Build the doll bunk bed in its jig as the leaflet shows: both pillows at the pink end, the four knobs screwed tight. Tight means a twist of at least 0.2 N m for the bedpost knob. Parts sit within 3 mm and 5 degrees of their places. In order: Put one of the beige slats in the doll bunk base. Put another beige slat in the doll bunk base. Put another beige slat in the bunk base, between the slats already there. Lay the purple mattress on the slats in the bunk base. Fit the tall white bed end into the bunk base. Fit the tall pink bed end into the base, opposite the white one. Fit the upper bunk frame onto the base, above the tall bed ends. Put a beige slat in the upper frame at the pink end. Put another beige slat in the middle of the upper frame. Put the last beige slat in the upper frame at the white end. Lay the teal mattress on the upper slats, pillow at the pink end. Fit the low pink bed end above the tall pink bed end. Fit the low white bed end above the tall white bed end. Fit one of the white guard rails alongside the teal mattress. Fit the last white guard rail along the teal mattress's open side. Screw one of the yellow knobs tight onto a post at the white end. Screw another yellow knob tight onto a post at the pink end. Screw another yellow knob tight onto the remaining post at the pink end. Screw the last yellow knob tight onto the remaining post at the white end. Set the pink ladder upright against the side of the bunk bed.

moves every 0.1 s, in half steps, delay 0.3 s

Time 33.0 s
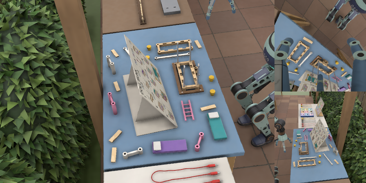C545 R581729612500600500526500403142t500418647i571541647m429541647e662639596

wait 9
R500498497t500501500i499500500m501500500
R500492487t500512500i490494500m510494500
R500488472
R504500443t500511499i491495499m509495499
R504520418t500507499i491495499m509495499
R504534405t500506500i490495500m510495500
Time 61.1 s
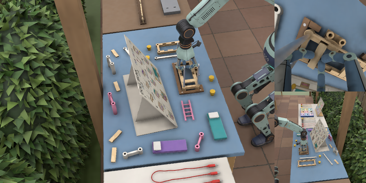C545 R535783566502600503507503400013t500476634i509507629m494507629e605673582

R500488500
R500472500
R500448500
R501428502
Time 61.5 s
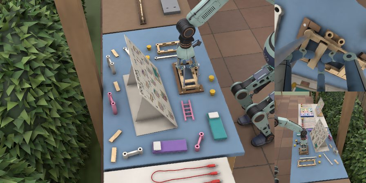C545 R535782566502600503507503400013t500476634i509506629m494507629e605672582

R501406502
R501396502t500507496i499498500
R502396506500504500500
R506398513500510500500
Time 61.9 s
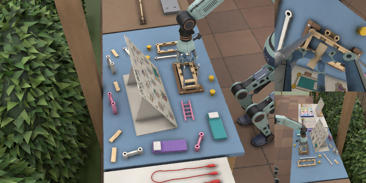C545 R535766566501600503507503400013t500476634i509506629m494506629e611666584

R517420538499526498500
R527452563499546498500
R532490579498558501500
R535520582498560501500
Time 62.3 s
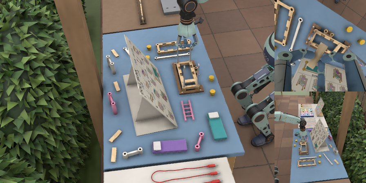C545 R537745570501600503497503400013t500476634i508507629m494507629e618659587

R537536585498562501500
R536540587498562501500
R534540585501562502500
R536540584501562502500
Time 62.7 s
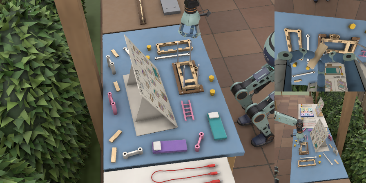C545 R544746585501600501459501409013t500476634i508507629m494507629e624654592

R536542584501560502500
R535546582501560502500
R532560579501556502500
R528574567501548502500
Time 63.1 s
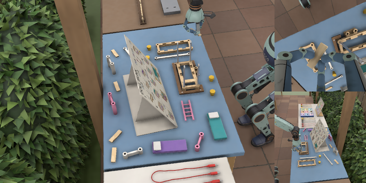C545 R553756605500600500419500441013t500476634i508507629m494507629e629650599

R520588548501536502500
R514594530501522502500
R507584515501510502500
R501566504
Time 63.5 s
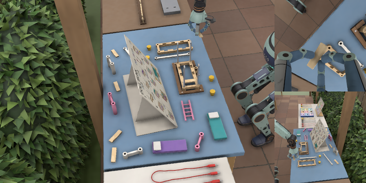C545 R559772620499600501403499474013t500476634i508507629m494507629e624653603

R500546500
R500530500500500500500
R500514500
hold
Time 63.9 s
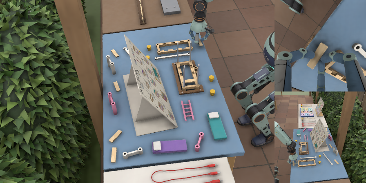C545 R560787622498600501402499479013t500476634i508507629m494507629e616658605

hold
Ri500498499m500497499
Rt500504498i504500500m496499501
Rt500498498i512505502m487505503
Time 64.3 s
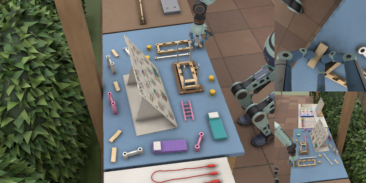C545 R560789622498600501402499479013t500476634i508507629m494507629e615659605

Rt500494500i517508503m481508504
Rt500493501i515508503m482508503
Rt500495501i509505502m489505501
Rm496502500
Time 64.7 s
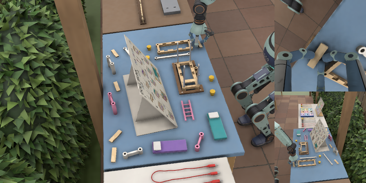C545 R560789622498600501402499479027t500475633i517510631m484510631e615659605

Rt500500499
hold
hold
R500498500
hold
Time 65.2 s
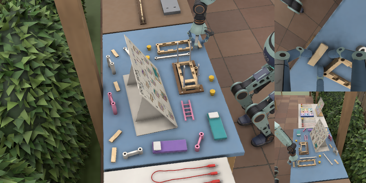C545 R560789622498600501402499479044t500470633i526515633m474515632e615659605

R500496500
R500486500
R500476500
R502464499
R500458500
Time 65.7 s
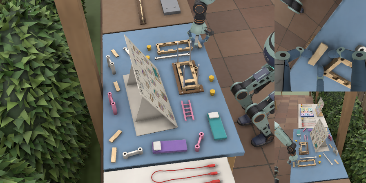C545 R560787622498600501402499479044t500470633i526515633m474515632e616659605

R500462500
R500474500
R500488500
hold
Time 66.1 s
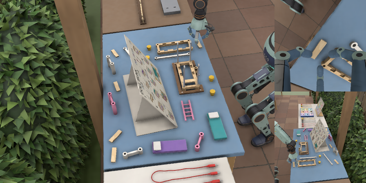C545 R560779622498600501402498479044t500470633i526515633m474515632e621655604

hold
R501516502499502498500
R502534503499506498500
R501550504499506498500
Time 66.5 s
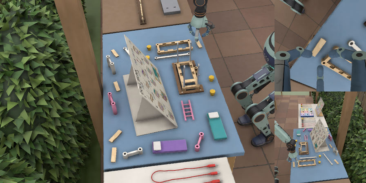C545 R560777622498600501402499479044t500470633i526515633m474515632e622654604

R501554504499504498500
R501546502
R500530500
R502514499
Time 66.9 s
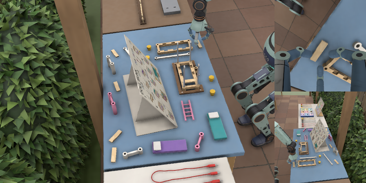C545 R560787623500600500402500482044t500470633i526515633m474515632e616659606

hold
R500500500
hold
hold
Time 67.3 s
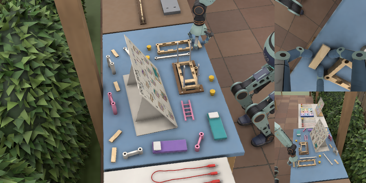C545 R560791623500600500402500482044t500470633i526515633m474515632e614661606

R500502500
hold
R500502500
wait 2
Rt500506500i496497500m504498500
hold
Ri496497500m504498500
Rt500503500i496498500m504498500
R500502500t500503500i496498500m504498500
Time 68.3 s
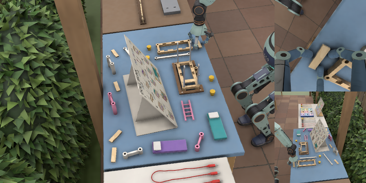C545 R560791623500600500402500482037t500474633i524514632m476514632e614661606

Ri496498500m504498500
Rt500499500i496498500m504497500
Rt500497500i501500500m504497500
Rm504497500
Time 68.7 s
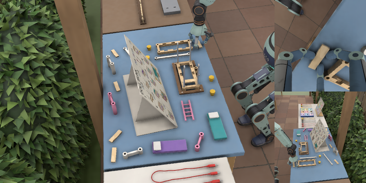C545 R560791623500600500402500482029t500478633i520511632m480512633e614661606

Rt500501500i499499500m500499500
Rt500503499i496498498m502498498
Rt500506498i493496497m504497497
Ri493496496m506496496
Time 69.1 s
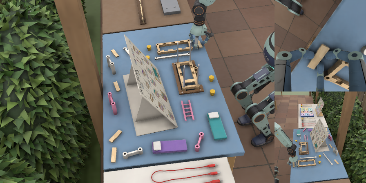C545 R560791623500600500402500482028t500475632i519511632m484509632e614661606

Rt500505498i495496498
Rt500506498m505496497
hold
Ri498496499m503495498
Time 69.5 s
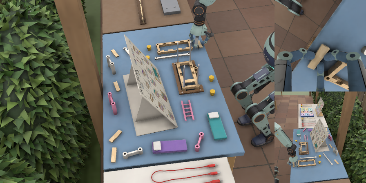C545 R561791623500600500402500482021t500477632i514510630m487509631e614661606

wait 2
R500492500
R500480500t500506497m501494498
R499462498
R498446494500496500500
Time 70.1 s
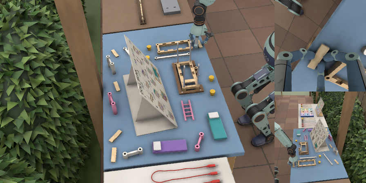C545 R560791623500600500402500482020t500477632i513509631m488509631e614661606

R492426483500486500500
R486410470500476500500i500495499
R479408451500464497500
R473416434500452497500
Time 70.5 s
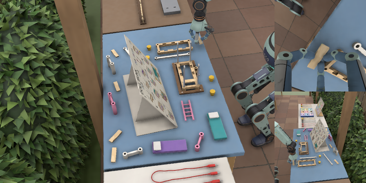C545 R560779621499600500402499478020t500477632i513509631m488509631e620655604

R469430425502444499500
R466440419502440499500t500507496m500494498
R464442416500436497500
R464442416499436498500
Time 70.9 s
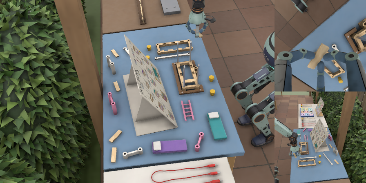C545 R554761608500600501415501447020t500477632i513509631m488509631e627651599

R463440415500436500500
R464442416500436500500
R465448418500438500500
R465458418500440500500
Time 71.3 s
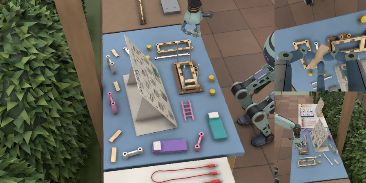C545 R546748590500600502450502414020t500477632i513509631m488509631e626652594

R466492422500442500500
R470536434500450500500
R480576459500468500500i501495498
R492600483
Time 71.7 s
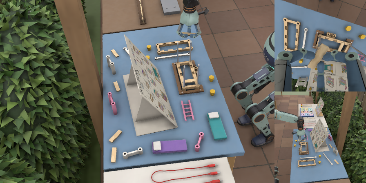C545 R539740574500600502488502401020t500477632i513509632m488509631e623655590

R499612496498498501500
R500608500
R500604500
R500594500
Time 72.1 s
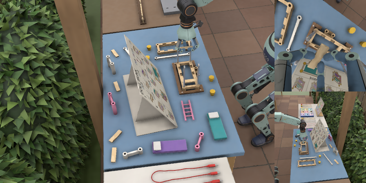C545 R536760567500600503508503400020t500477632i514509631m488509631e613663585

R500570500
R500544500
R501522502
R500506500
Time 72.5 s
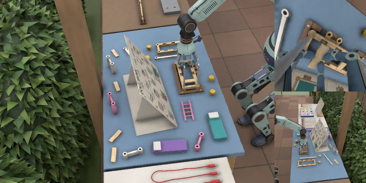C545 R535779567500600502508502400020t500477632i514509631m488509631e607670583

hold
hold
R501504502505500493500
R503508500510500487500
R502510499507500489500
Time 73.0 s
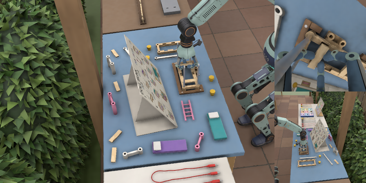C545 R536782567499600502507502400020t500477632i514509631m488509631e606671583

R500508500
R498504501
R496502501500500503500
R497502500499500506500
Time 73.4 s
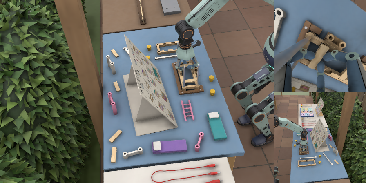C545 R536784567506600506508506400020t500477632i514509631m488509631e604674582

R500502500501500507500
R500502497499500506500t500506497i496497497m503496497
R502502496
R502502496
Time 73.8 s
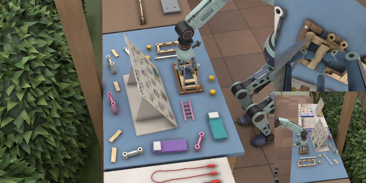C545 R536784567503600506508506400020t500477632i514509631m488509631e604674582

R500502497497500500500
R500504497492500499500
R500506500492500499500
R500506500494500499500
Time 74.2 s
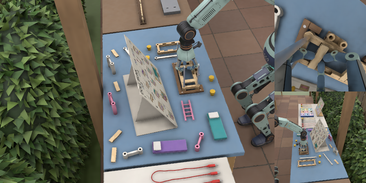C545 R536785566502600506507506400019t500477632i512509630m489509631e605673581

R501506502497500500500
hold
hold
R500502500t500494503i500500502m500500502
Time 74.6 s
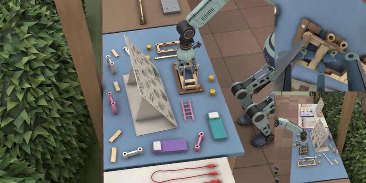C545 R536786566502600501507501400018t500477632i511509630m489509630e604673583

Rt500493503i499497501m501497501
Rt500492504i500495501m500495501
Rt500493503i499496501
Rt500493503i498498501m501496501
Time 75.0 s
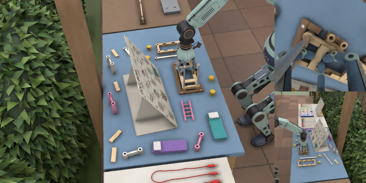C545 R536786566502600500508500400019t500475633i511509631m489509631e604673583

Rt500495501i497500500
Rt500497500i497500500m503499500
Rt500499499i497499500m503500500
Rt500501499m504502500
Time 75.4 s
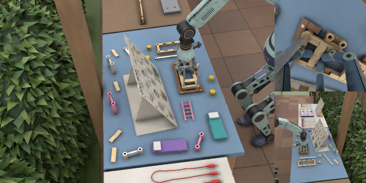C545 R536786566502600501507501400019t500470635i510505632m490505632e604673583

Rt500503499i497499501m505502501
Rt500505498i498498500m504502500
Rt500504499i498498500m504501500
Rt500501500i499498500m502500500
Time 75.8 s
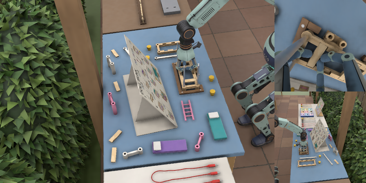C545 R536786566502600501507501400016t500470634i507505632m492506633e604673583

R502500499t500499501i500499500m501500500
R502494496t500497502i501500500m498500500
R500488497t500496504i503502499m496502499
R500480500t500494507i505503499m495503499
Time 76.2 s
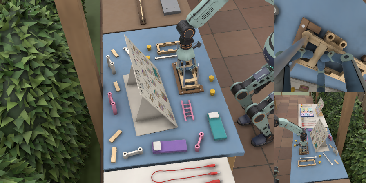C545 R536785566502600500507500400014t500473633i507506634m493506634e604673583

R500472500t500492507i517510499m483509499
R500462500t500496501i517509500m484508500
R500444500t500501495
R500424500t500505492m494502500
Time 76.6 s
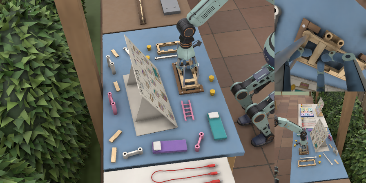C545 R536781566502600501507500400028t500466640i513509632m487509633e606671583

R500412500t500505494
R500406500i501500500
R500402500
R503404500
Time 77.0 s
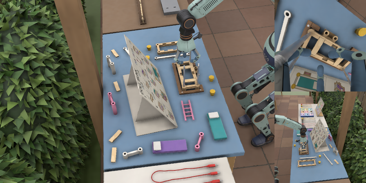C545 R536766566502600501508500400045t500468634i526516633m474515633e611665584

R500412500
R500424500
R500444500
R500464500
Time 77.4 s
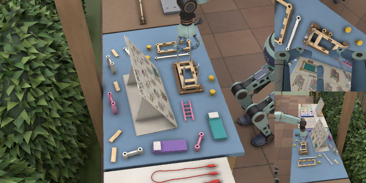C545 R536745566502600500508500400044t500470633i526515633m474515633e617660586

R500482500
hold
hold
hold
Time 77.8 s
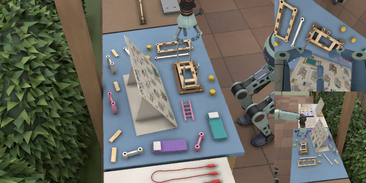C545 R536736566502600501508500400044t500470633i526515633m474515633e618659586

R500486500
R500466500
R500448500
R500440500
R500448500
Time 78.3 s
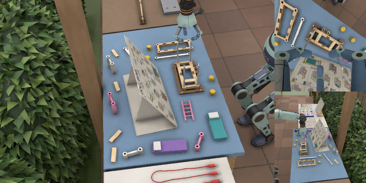C545 R536734566502600501508500400044t500470633i526515633m474515633e619658586

R500464500
R500482500
hold
hold
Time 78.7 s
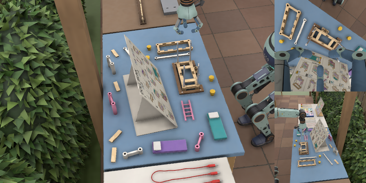C545 R536723566502600501508500400044t500470633i526515633m474515633e619658587

hold
B503500499
B512500495
B524499490
B537498485
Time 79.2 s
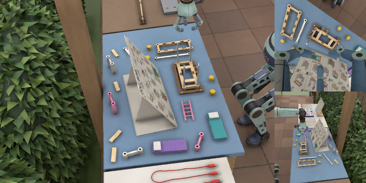C545 R536722566502600501508500400044t500470633i526515633m474515633e619658587

B548498481
B556498478
B562497475
B563496474
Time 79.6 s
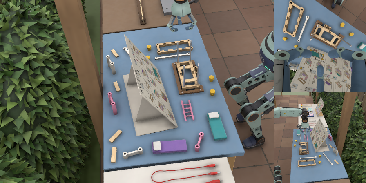C545 R523721568502600500504500400044t500470633i526515633m474515633e604658586

B564496474
B561497475
B554498478
B546498481
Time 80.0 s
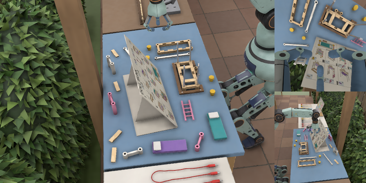C545 R495722573502600500497500400044t500470633i526515633m474515633e577658585

B536498485
B525499490
B512500495
hold
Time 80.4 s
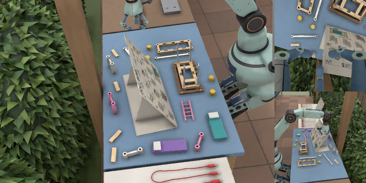C545 R471722580502600500490500400044t500470633i526515633m474515633e555658586

hold
hold
hold
hold
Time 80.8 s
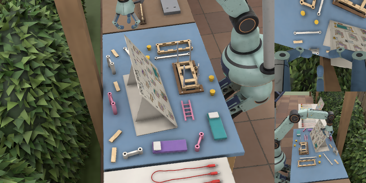C545 R467722581502600500489500401044t500470633i526515633m474515633e552658586

hold
R492500509500504500500
R482506519500510500500
R469534532501520502500
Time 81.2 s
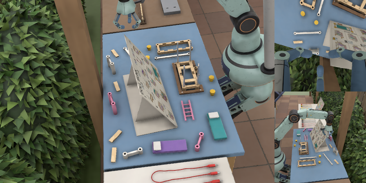C545 R467722581502600500489500401044t500470633i526515633m474515633e553658586

R458562544500532503500
R455580549500540503500
R453586550502542503500
R455586549502542503500
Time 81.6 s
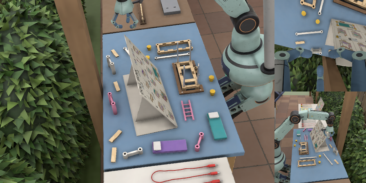C545 R463725585502600500481501402044t500470633i526515633m474515633e549661587

R453588550501542504500
R453586550502542506500
R453586550504542505500
R455586549502542503500
